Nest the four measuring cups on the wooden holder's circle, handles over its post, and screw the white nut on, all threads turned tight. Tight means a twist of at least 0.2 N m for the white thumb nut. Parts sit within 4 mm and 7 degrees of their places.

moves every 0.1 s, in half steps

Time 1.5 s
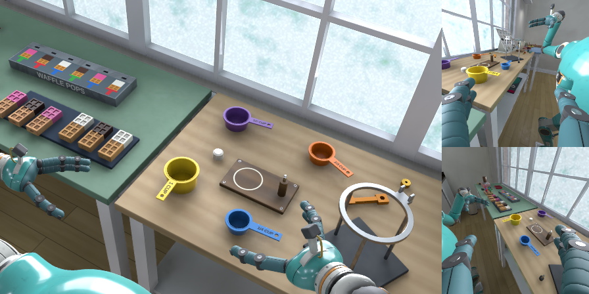C545 R533677373455538581584488552126t500425646i512574647m488574647e596719313 L429718428597518481481497402126t500575645i512426647m488426647e353767399

hold
R500496500 L500496500
R499484498e501486509 L500484500e511492507
R498468497502500499500e499472514 L499468498502500499500e521482508
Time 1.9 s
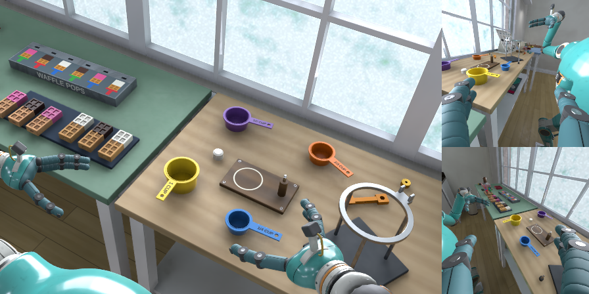C545 R533674373455538581584488552126t500425646i512574647m488574647e596717314 L429715428597517481481497402126t500575645i512426647m488426647e354766400

R499456498e498462513 L499456498e519470508
R499448498e498452508 L500448500e514460512
R501446497500500500500e498448504 L500446500e512456512
R499452498e497456502 L499452498502500499500e510458505
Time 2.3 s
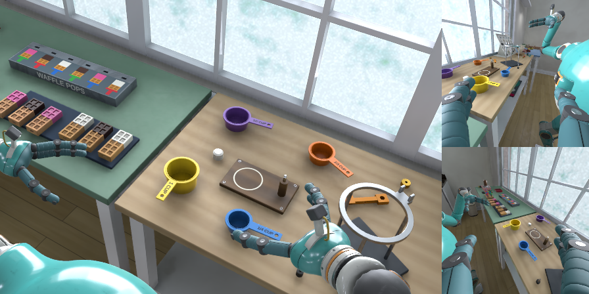C545 R533662372455537581584487552126t500425646i512574647m488574647e596706316 L429703427597517481481498402126t500575645i512426647m488426647e357758403

R499458498502500499500e497462502 L499458498e510462501
R499460498e496464500 L500460500e509462499
R499460498e495464499 L500460500e508460498
R499462498e493466500 L499460498e509460495
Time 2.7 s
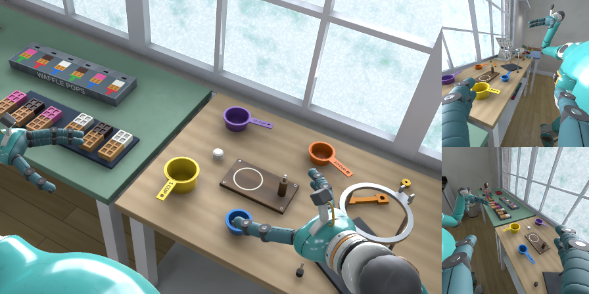C545 R532653372455537582584486552126t500425646i512574647m488574647e595698316 L429694427597517481481499402126t500575645i512426647m488426647e359749403

R500462500e492468498 L499462498e509460492
R500462500e491468496 L500462500e508458490
R501464502e488470496 L501464502e507458489
R502472503e485478495 L499472503e509460483
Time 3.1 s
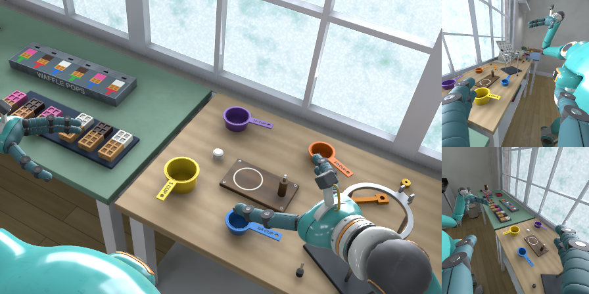C545 R532645372455537582584486552126t500425646i512574647m488574647e593690315 L429685427597517481481499402126t500575645i512426647m488426647e361740401

R504486507497500502500e484490493 L500486504497500502500e507470477
R505500509e490500495 L502502503
R504506507e497504502
hold
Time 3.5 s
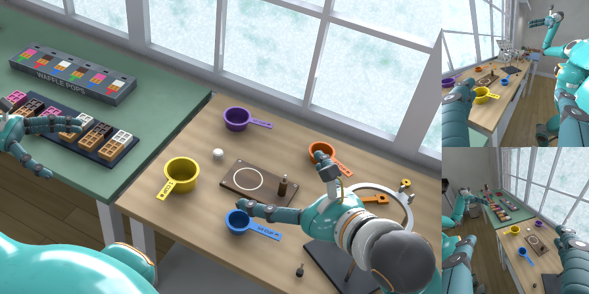C545 R533645374455538581584488553126t500425646i512574647m488574647e590690315 L429686428597517481481496402126t500575645i512426647m488426647e363736397

hold
R498496497500502500500
L500498500 B501500499
B506500490
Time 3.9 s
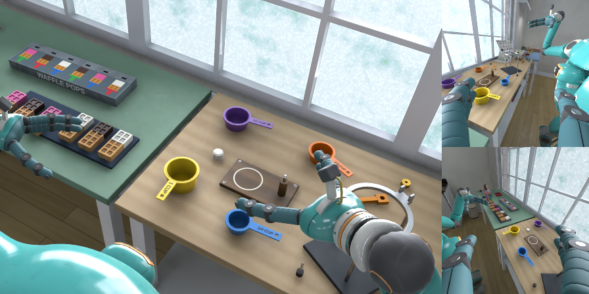C545 R533644373456538581585488551126t500425646i512574647m488574647e591689314 L430685428597517480481497402126t500575645i512426647m488426647e363736398

B515499473
B524499455
B530498444
B532498441
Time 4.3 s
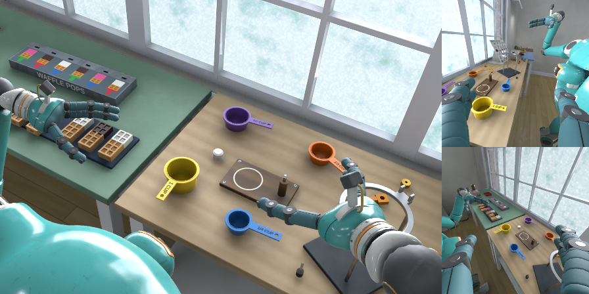C545 R544644371468538587591488539126t500425646i512574647m488574647e592689306 L449686440593517467467497406126t500575645i512426647m488426647e376736417

B530498446
B524499457
B514500474
hold
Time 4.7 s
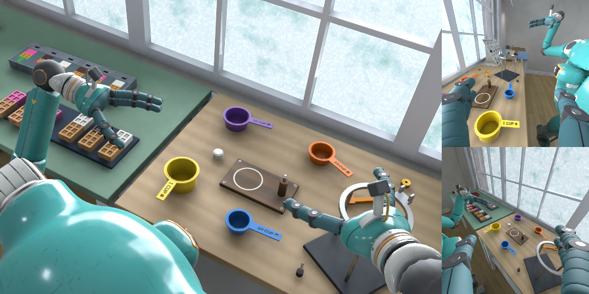C545 R553645369478538590595488528126t500425646i512574647m488574647e593689297 L466686448588517457456497410126t500575645i512426647m488426647e394736436

hold
hold
hold
hold
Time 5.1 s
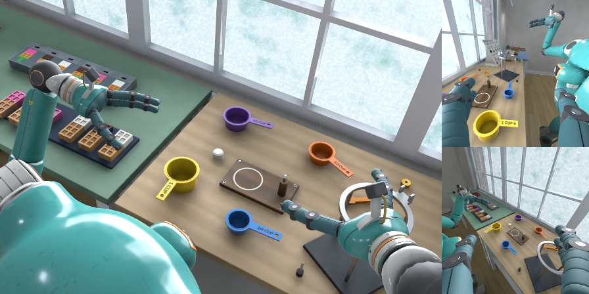C545 R552644369477538590595488529126t500425646i512574647m488574647e593689297 L465685447589517457457497410126t500575645i512426647m488426647e393736435

hold
hold
L503502501512500512500t500497500i500503500m500503500
L509506504523500523500t500489500i500511500m500511500
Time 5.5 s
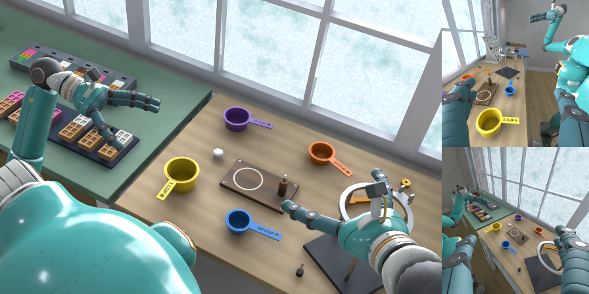C545 R552644369478538590595488529126t500425646i512574647m488574647e593689297 L466686448587525458457500410126t500573646i512428647m488428647e392734437

L516510507534500533500t500488500i500512500m500512500
L519514508540502539500i500505500m500505500e470418562
R500500500 L521516508546506542500t500492502i500505502m500505502e464398564
L526520508549508543500t500502500i500502500m500502500e469382561
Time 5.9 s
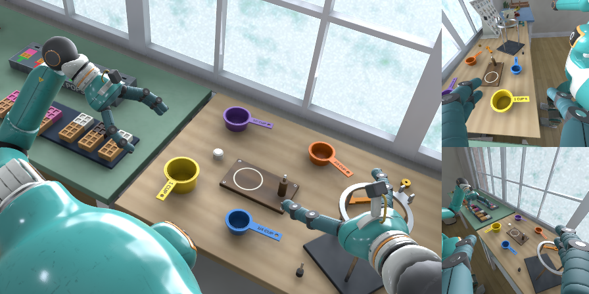C545 R552644369478538590595488529126t500425646i512574647m488574647e593689297 L470690450573561469451515414107t500561647i512437648m488437648e387717450

L530526510550512540500t500501499i500503499m500503499e484382554
L533536515549518538500t500500499i500501499m500501499e513404548
L538542517549526536500t500491501i500505501m500505501e531418544
L542550519547534532500t500475501i500517502m500517502e542430538
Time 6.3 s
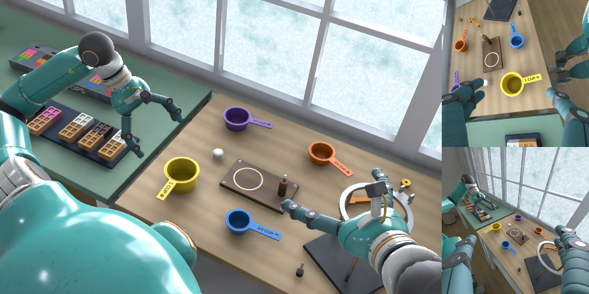C545 R552644369478538590595488529126t500425646i512574647m488574647e593689297 L477700453547587488432527432101t500559646i512441647m488441647e388695461

L543558521543538533500t500496500i500504500m500504500e554446535
L542560519538540533500t500507499i500496499m500496499e565458531
L539558518530540534500e570458528
L534552514522536536500t500508499e573454524
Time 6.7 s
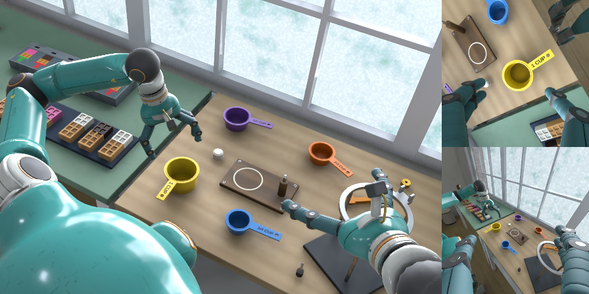C545 R552644369478538590595488529126t500425646i512574647m488574647e593689297 L485713458521598501409520464102t500560646i512442647m488442647e402684468

L525540511513528534500e567462518
L516524507509518527500e553470510
L508514502504508514500e531486505
L503504501e507496500
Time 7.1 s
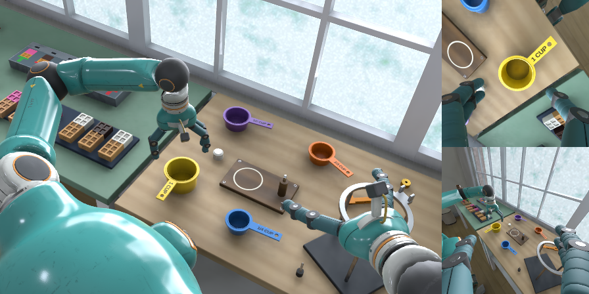C545 R552644369478538590595488529126t500425646i512574647m488574647e593689297 L488718459505600505403506476103t500561646i512440647m488440647e414677471

L500502500500500500500
hold
L499504498t500496500i500503500m500503500
L502518496497500502500t500494500e503498501
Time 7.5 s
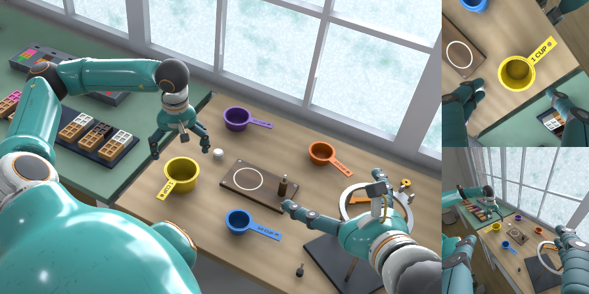C545 R552644369478538590595488529126t500425646i512574647m488574647e593689297 L488718459505600505403506476101t500559646i512441647m488441647e414677471

L505538492492500507500t500482500i500512501m500512501e505496501
L506552494492500507500t500497500i500502500m500502500e509510499
L505554497494500506500t500487501i500511501m500511501e506522499
L501548497t500508499i500496499m500496499
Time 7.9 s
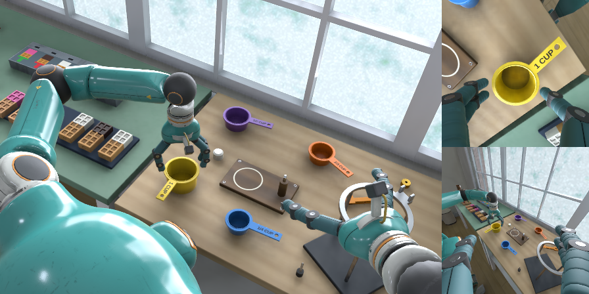C545 R552644369478538590595488529126t500425646i512574647m488574647e593689297 L489730458500600500403500476082t500548647i512449648m488449648e415679471

L500534500t500507499
L500516500t500510499i500494499m500494499
L500506500
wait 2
L502500499t500492500i500504500m500504500
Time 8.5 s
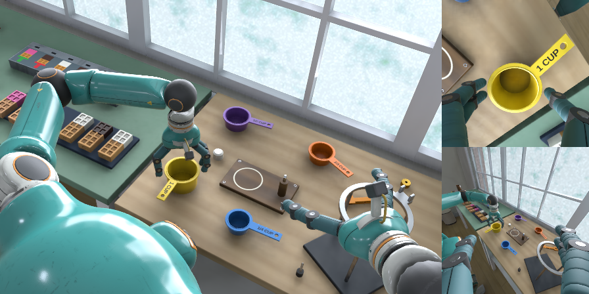C545 R552644369478538590595488529126t500425646i512574647m488574647e593689297 L489733458500600500403500476096t500557646i512444647m488444647e415682471

Lt500486500i500512500m500512500
hold
Lt500501500i500499500m500499500
Lt500499500i500501500m500499500
Lt500495500i500503500m500502500
Lt500493500i500506500m500506500
hold
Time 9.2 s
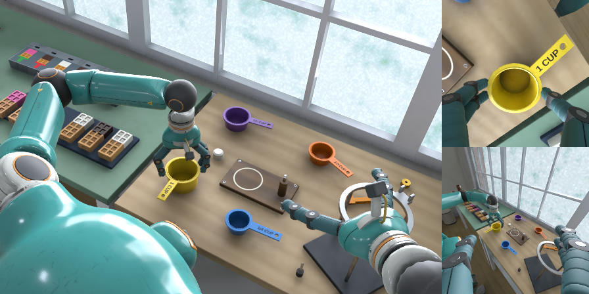C545 R552644369478538590595488529126t500425646i512574647m488574647e593689297 L489733458500600500403500476084t500550646i512449646m488450647e416682471

Lt500491500i500509500m500508500
hold
L500496500
L500480500t500490500
L499462498501498497500
L497454499507486491500
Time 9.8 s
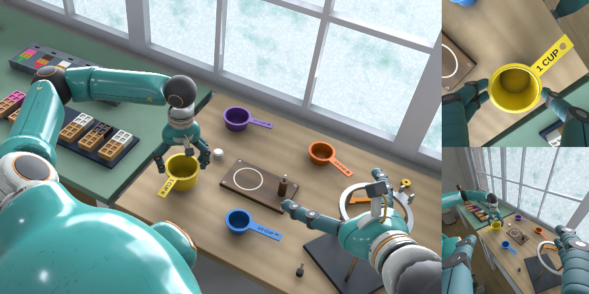C545 R552644369478538590595488529126t500425646i512574647m488574647e593689297 L489729458501600500403501475083t500550646i512450646m488451646e415680471

L495454503513474487500
L488456512517460482500
L484460519517450478500
L479462524513446476500
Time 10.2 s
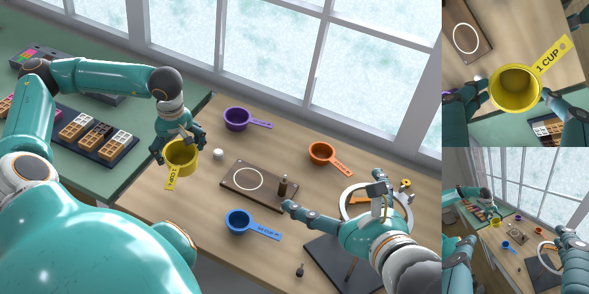C545 R552644369477538590595488529126t500425646i512574647m488574647e593689297 L487719461512598514415517450083t500550646i512450646m488451646e409674470

L479464527510448478500
L479466527507450477500
L479472527505454478500
L483478522505464481500
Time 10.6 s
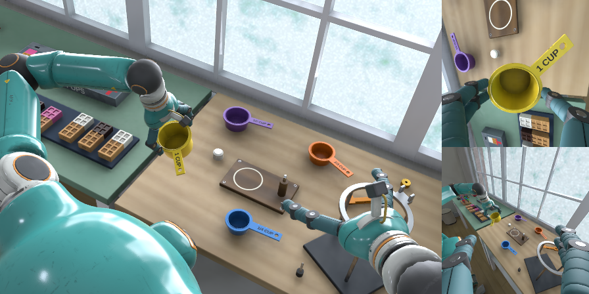C545 R552644369477538590595488529126t500425646i512574647m488574647e593689297 L482712467521594527444534424083t500550646i512450646m488451646e399670468

L489484516503474486500
L493492509502486492500
hold
hold
